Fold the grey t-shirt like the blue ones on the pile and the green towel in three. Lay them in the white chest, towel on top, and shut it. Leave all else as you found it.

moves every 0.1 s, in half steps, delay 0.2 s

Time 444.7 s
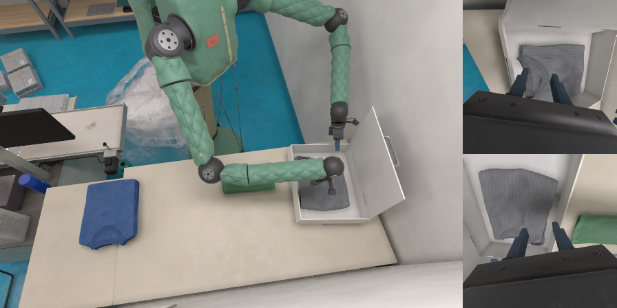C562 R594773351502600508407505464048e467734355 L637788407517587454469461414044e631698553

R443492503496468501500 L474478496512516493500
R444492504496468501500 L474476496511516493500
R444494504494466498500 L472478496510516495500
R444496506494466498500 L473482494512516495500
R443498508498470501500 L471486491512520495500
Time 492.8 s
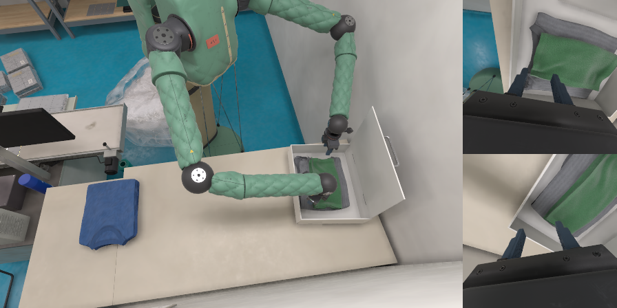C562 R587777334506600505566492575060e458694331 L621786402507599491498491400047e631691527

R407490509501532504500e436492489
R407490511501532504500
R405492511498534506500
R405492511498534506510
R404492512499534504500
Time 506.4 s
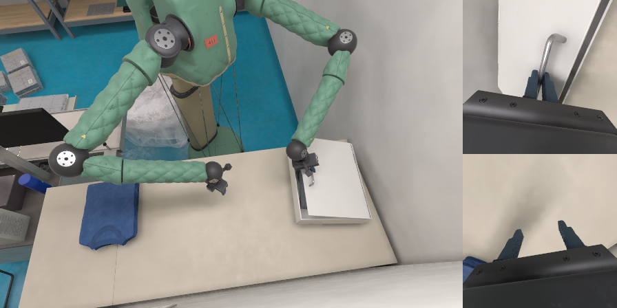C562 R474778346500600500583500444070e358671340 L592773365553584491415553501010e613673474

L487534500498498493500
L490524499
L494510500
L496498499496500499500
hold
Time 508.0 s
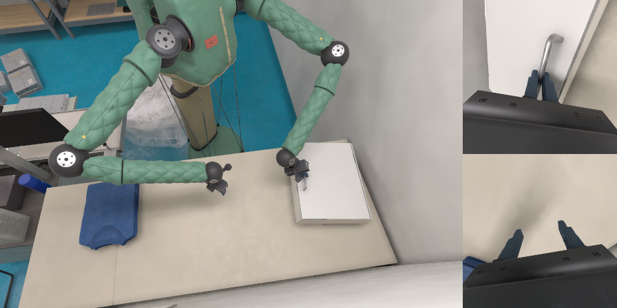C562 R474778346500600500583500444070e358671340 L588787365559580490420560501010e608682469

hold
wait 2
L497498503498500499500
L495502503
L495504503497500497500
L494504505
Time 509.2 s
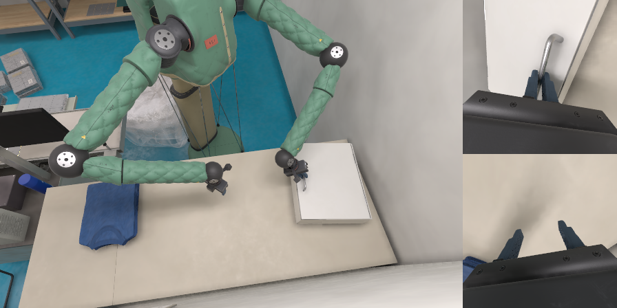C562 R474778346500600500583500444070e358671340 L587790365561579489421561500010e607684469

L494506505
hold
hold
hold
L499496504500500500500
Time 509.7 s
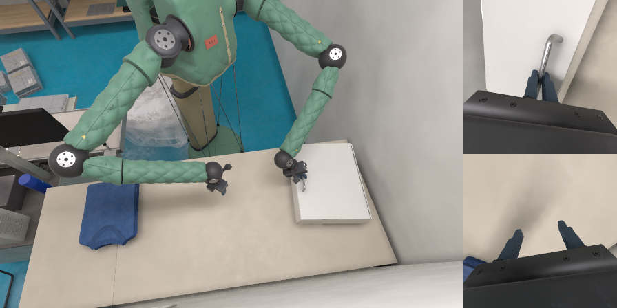C562 R474778346500600500583500444070e358671340 L587792365561578489421561500010e606685468

hold
hold
hold
L499496504500500500500
hold
hold
hold
L499496504500500500516
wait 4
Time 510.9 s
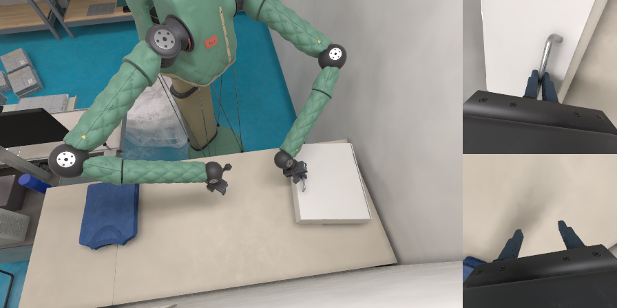C562 R474778346500600500583500444070e358671340 L587792365561578490421562501020e606685468

L501498502
hold
hold
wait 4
L484478505498498499500
L466456508496498499540
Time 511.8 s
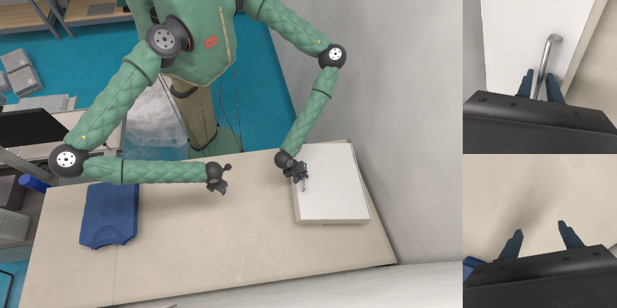C562 R474778346500600500583500444070e358671340 L587792365561578490421562501026e606685468

L453436511498498501540e497474489
L447420515499498504540e501462490
L450410514500500508539
L454410515500500515500
L458410514501500517500e510470507
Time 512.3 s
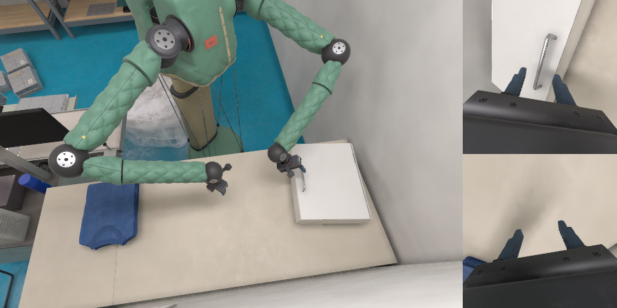C562 R474778346500600500583500444070e358671340 L576777367560579489420560499064e607678468

L460412515501500517500e510466507
L467426513500500513500e507470504
L474444509501500511500
L486468504
hold
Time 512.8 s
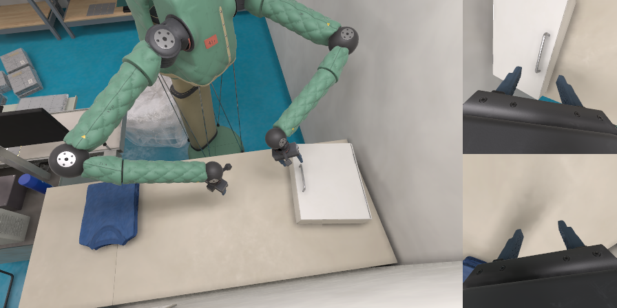C562 R474778346500600500583500444070e358671340 L566755370548587489413548499070e612668472

hold
hold
L501496504
hold
hold
hold
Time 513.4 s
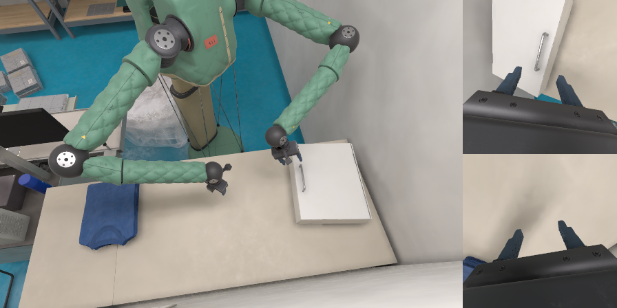C562 R474778346500600500583500444070e358671340 L565753370547588489412547499070e613667473

hold
hold
hold
hold
hold
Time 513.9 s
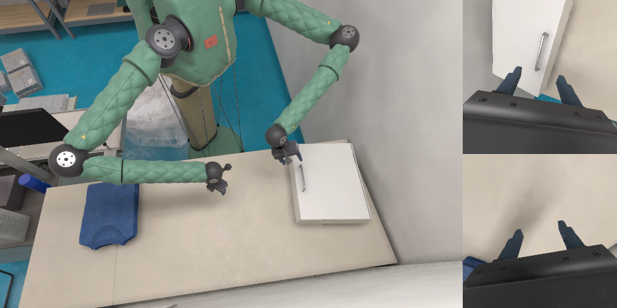C562 R474778346500600500583500444070e358671340 L565753370547588489412547499070e613666473

hold
hold
hold
hold
hold
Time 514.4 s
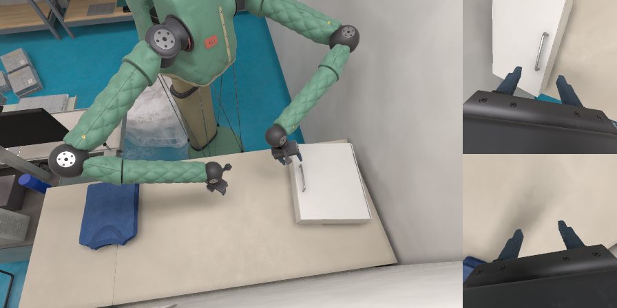C562 R474778346500600500583500444070e358671340 L565753370547588489412547499070e613666473

done
